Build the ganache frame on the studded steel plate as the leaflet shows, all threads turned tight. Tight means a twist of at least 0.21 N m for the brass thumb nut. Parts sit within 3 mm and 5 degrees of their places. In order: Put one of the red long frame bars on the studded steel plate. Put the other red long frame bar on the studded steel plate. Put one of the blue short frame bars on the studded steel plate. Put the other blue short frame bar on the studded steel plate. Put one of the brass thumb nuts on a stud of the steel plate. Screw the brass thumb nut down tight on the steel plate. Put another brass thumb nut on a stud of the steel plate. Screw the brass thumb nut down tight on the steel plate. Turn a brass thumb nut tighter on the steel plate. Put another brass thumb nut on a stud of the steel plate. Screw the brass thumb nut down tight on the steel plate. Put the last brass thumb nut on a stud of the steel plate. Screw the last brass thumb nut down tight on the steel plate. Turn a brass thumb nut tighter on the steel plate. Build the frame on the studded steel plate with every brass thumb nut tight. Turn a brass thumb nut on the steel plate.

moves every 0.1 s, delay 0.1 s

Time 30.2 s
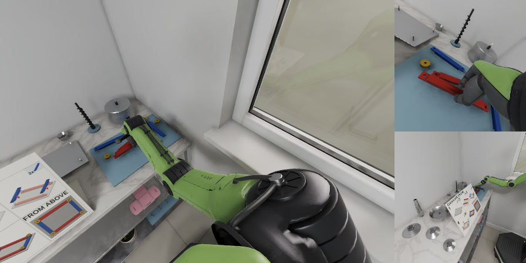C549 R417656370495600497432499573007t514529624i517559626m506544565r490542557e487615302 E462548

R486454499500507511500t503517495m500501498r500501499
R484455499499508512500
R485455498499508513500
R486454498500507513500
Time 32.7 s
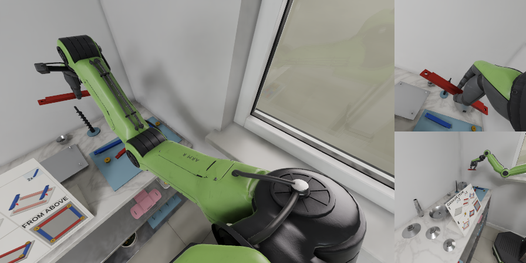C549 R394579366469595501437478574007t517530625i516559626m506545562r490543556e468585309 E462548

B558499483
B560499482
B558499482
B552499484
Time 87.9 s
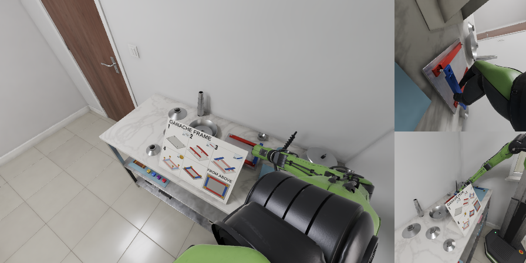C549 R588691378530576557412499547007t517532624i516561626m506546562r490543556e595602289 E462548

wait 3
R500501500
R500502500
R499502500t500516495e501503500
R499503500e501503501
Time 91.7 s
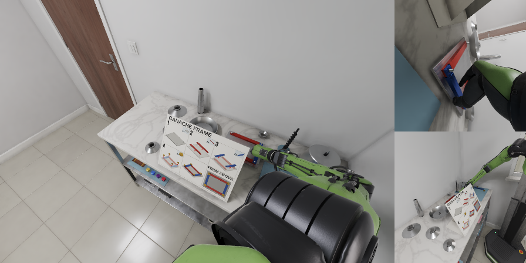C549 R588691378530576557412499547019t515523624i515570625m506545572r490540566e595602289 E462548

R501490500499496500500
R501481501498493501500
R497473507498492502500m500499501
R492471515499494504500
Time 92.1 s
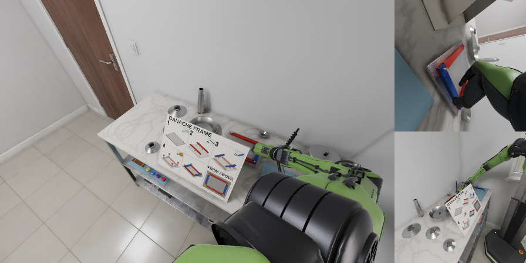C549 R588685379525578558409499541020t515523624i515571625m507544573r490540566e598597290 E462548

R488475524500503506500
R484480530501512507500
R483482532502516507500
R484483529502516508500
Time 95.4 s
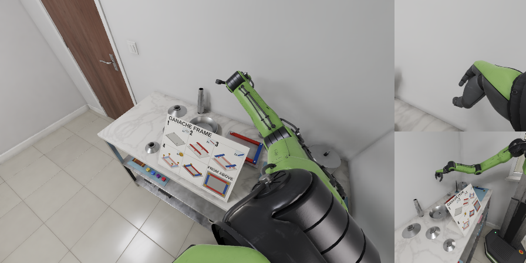C549 R555617427516592536546461579020t515523624i515571625m507544574r490540566e567598324 E462548

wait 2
B500500499
B500500493
B500500481
R502499500 B500500468
B500500457
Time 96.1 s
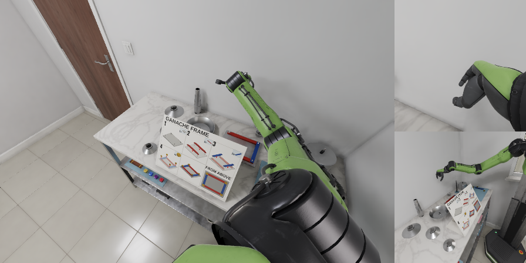C549 R555617427516592536546461579020t515523624i515571625m507544574r490540566e566598324 E462548

R502500499 B500500447
R501500499 B500500438
B500500431
R500500499500500500500 B500500426
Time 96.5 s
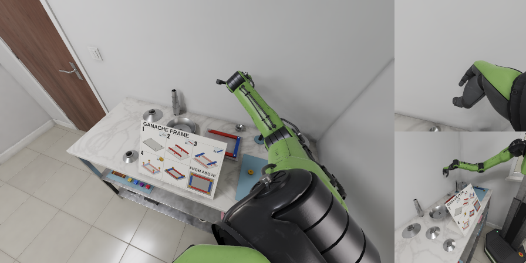C549 R556617427516592536546461579020t515523624i515571625m507544574r490540566e564598325 E462548

R501500499 B500500423
B500500423
B500500424
B500500427
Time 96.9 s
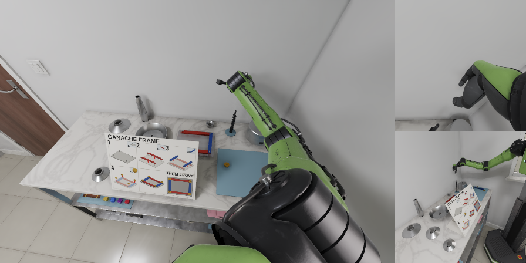C549 R556617427516592536546461579020t515523624i515571625m507544574r490540566e564598325 E462548

B500500432
B500500440
R499499500 B500500449
R498499500 B500500460
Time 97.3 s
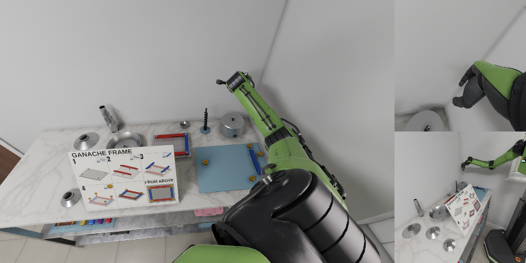C549 R556617427516592536546461579020t515523624i515571625m507544574r490540566e565598325 E462548

B500500471
B500500483
R498499500
hold
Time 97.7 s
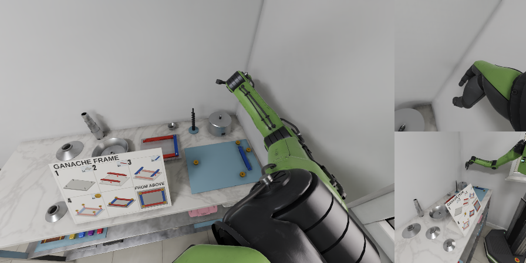C549 R555617428516592536546461579020t515523624i515571625m507544574r490540566e566598324 E462548

hold
hold
R500500499
hold
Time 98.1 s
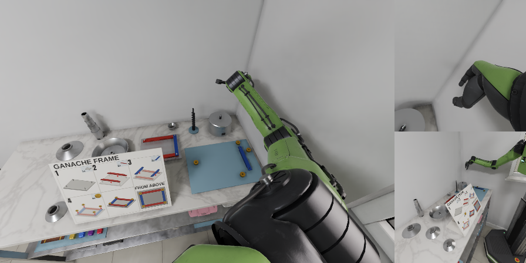C549 R555617428516592536546461579020t515523624i515571625m507544574r490540566e567598324 E462548

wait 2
R500501500
R500507500e500507500
R500514500e500515500
R499518500e500519500
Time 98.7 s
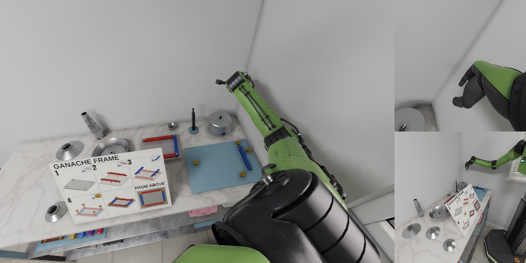C549 R555617427516592536546461579020t515523624i515571625m507544574r490540566e567598324 E462548

R499515500e500515500
R499508500
hold
hold
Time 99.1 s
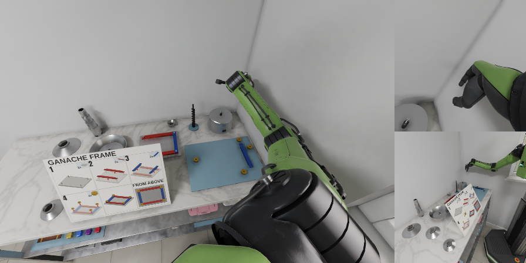C549 R555617427516592536546461579020t515523624i515571625m507544574r490540566e567598323 E462548

hold
hold
R501506495497503501500
R503512489495507502500
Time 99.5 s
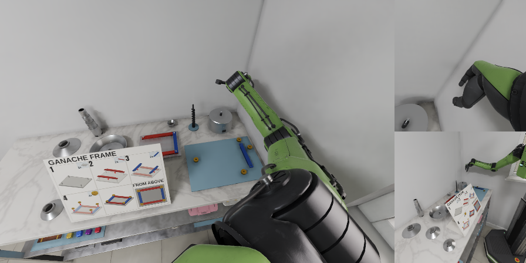C549 R555617427516592536546461580020t515523624i515571625m507544574r490540566e567598324 E462548

R503517483492510503500
R504522477490512503500
R504525474488513502500
R504525473488514502500
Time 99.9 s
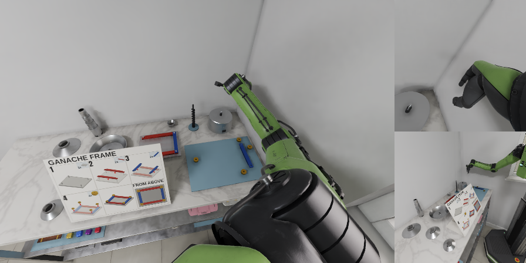C549 R556624420516596524558471576020t515523624i515571625m507544574r490540566e565600323 E462548

R502525473487513502500
R502527472486512501500
R504530472486512501500
R507534472487513500500
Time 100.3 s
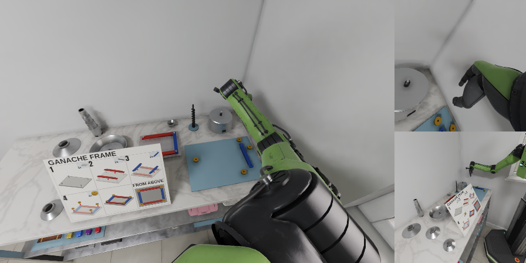C549 R558636407517599502573487567020t515523624i515571625m507544574r490540566e562604322 E462548

R509535472488513500500
R510534472489514500500
R510531472489515499500
R510530471490515498500
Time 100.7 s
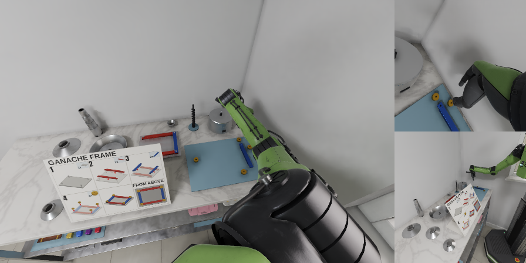C549 R561651395515597481585498553020t515523624i515571625m507544574r490540566e559608321 E462548

R510529469490515497500
R510528469490515497500
R509524472492513497500
R507521476494510497500
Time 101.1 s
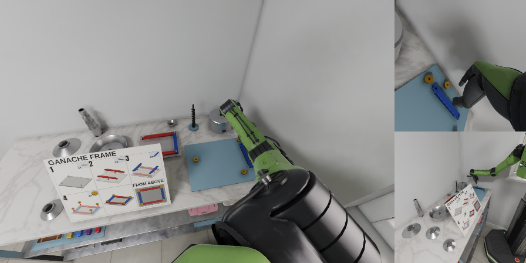C549 R565664381511592464595501532020t515523624i515571625m507544574r490540566e556611319 E462548

R504517482496508498500
R502512489497505499500
R501506495
hold
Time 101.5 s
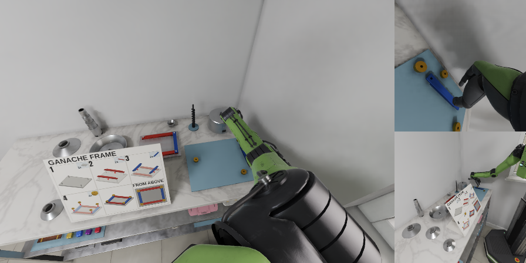C549 R567671373509589456598500520020t515523624i515571625m507544574r490540566e554613318 E462548

hold
hold
R500509498501501500500
R500518497502501500500
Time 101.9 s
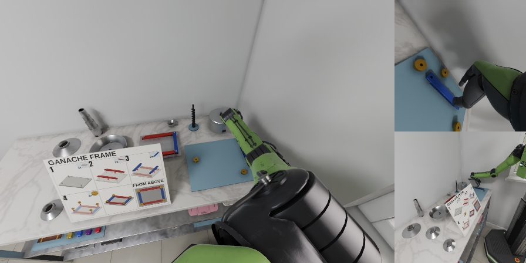C549 R568672373509589456598500520020t515523624i515571625m507544574r490540566e554613318 E462548

R500521497503500501500
R500518498503500501500
R501515498503500500500
R500512499503500500500
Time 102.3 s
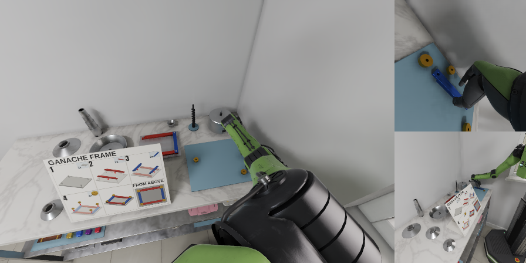C549 R568680372508591459598500519020t515523624i515571625m507544574r490540566e553615316 E462548

R499509500503500500500
R499506500
R500503500501500500500
hold
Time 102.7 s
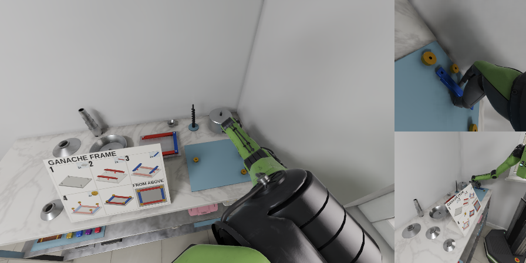C549 R568684372507592462598500519020t515523624i515571625m507544574r490540566e553616315 E462548

R500501500
hold
Rt500504500i500496500
Rt500505500
Ri500495500
Rt500505500i500494500
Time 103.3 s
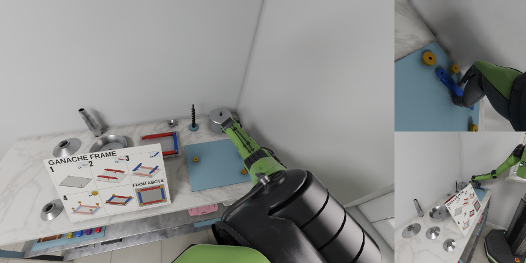C549 R568684372507593463598500519016t514526624i515570626m507543574r490540566e553616315 E462548

Rt501504500
Rt501504500i501494500
Rt501504500i501493500
Rt500504500i501492500
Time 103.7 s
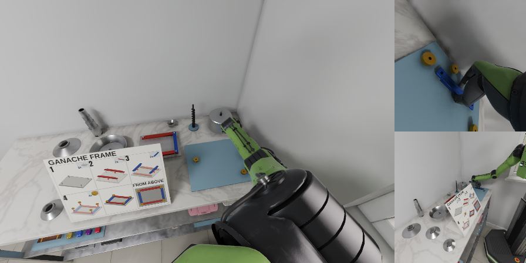C549 R568684372507593463598500519010t515530624i515566626m507543574r490540566e553616315 E462548

Rt500504500i501492499
Rt500501500
Rt501506498i502490497r500500499
Rt501512496i502485495m500500497r500500497
Rt501517494i503481493
Ri503482494m500500497r500500497
